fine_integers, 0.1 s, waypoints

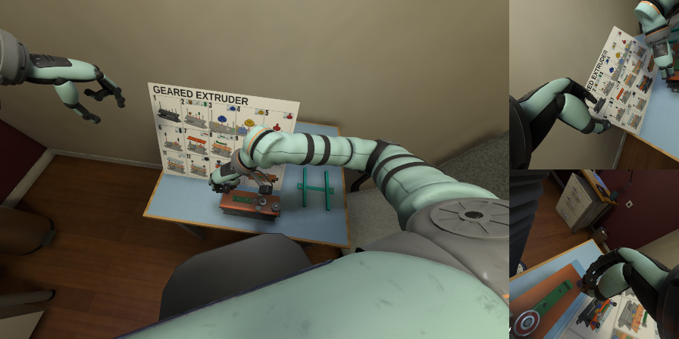R 337 -20 119, 0 0 -100, 22 98 0, 17, tips 11 23 104, 20 53 105, 5 54 105. L 460 161 343, 0 0 -100, -57 82 0, 25, tips 13 -13 105, 13 -65 106, 5 -36 62. Base. Head -17 55. Camera 123 -21 611, 45 -17 -88, -29 -96 4
33698,-1954,11941,-3469,-31195,-49,1742,1147,2343,10385,2009,5333,10489,469,5358,10462,45977,16118,34274,-9331,29960,-49,2454,1335,-1340,10452,1274,-6468,10557,507,-3639,6216,0,0,0,-2964,9557

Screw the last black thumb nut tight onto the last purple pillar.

33772,-1942,11809,-6003,-30833,-30,311,1837,4662,9493,1834,4276,10160,474,4336,10019,45999,16163,34259,-9313,29987,-126,2424,1320,-1353,10452,1274,-6403,10553,481,-3659,6153,-7,-12,-2,-2893,9561
